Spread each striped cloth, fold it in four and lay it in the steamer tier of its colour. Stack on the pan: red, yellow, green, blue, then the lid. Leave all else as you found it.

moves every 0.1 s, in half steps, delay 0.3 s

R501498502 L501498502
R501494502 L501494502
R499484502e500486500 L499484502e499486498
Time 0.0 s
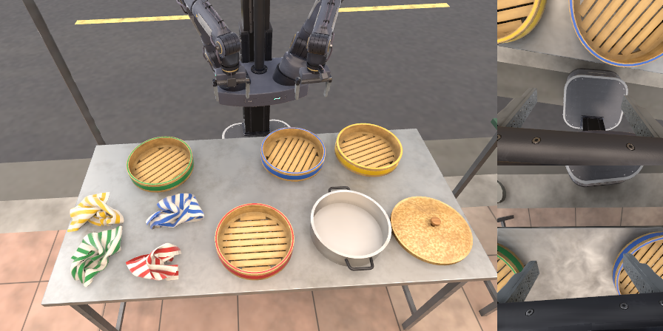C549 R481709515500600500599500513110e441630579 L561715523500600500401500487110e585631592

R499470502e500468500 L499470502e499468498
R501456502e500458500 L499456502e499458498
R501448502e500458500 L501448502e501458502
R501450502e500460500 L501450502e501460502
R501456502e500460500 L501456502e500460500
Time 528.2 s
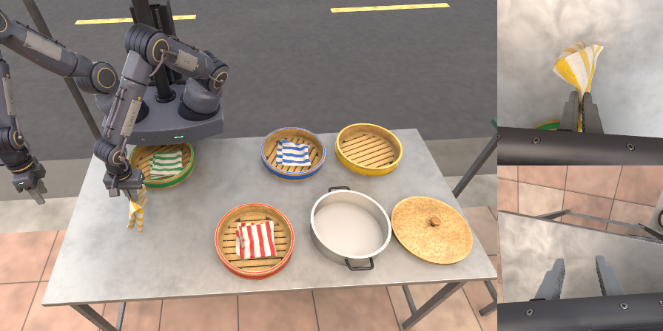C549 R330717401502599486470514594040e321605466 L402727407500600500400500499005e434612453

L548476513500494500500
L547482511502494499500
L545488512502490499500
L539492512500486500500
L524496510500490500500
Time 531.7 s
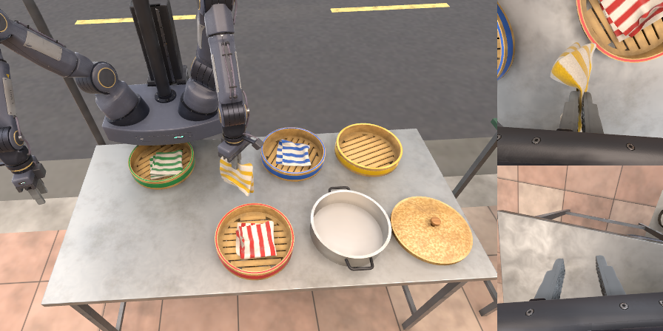C549 R330717401502599486470514594040e321605466 L490715430500600500442500419004e478594476

L566498518500484500500
L539500514500490500500
hold
hold
hold
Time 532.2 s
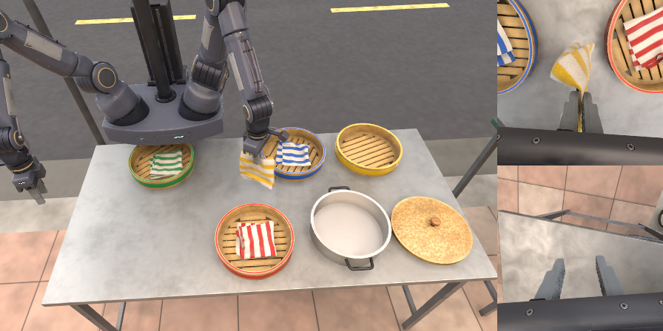C549 R330717401502599486470514594040e321605466 L506715434499600500454500411004e484595478

hold
hold
hold
hold
hold
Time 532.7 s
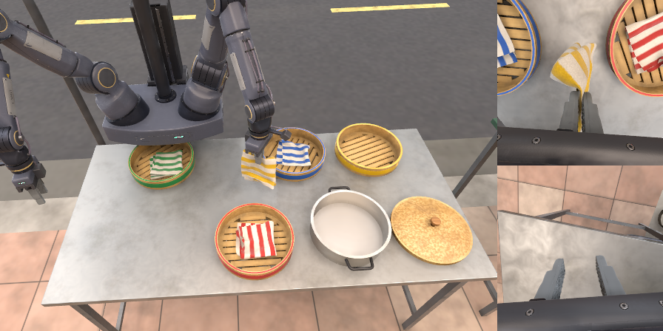C549 R330717401502599486470514594040e321605466 L506715434500600500454500411004e484595478

B500501500
B500506500
B499515500
B498525499
B497534499
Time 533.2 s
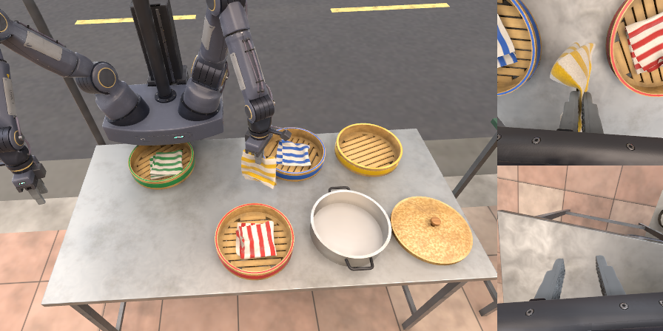C549 R331717401502599486470514594040e322605466 L506714434500600500454500411004e485595478

B496543499
B495550499
B495557498
B495560498
B495565498
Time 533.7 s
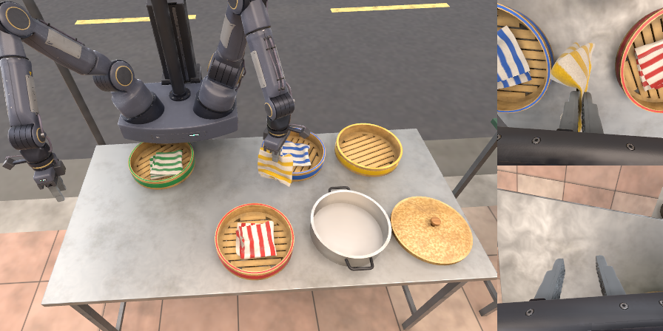C549 R351717405502599486470514594040e342605470 L526715437500600500454500411004e505595481

B495567498
B495568498
B494566498
B494563498
R499498502 B495558499
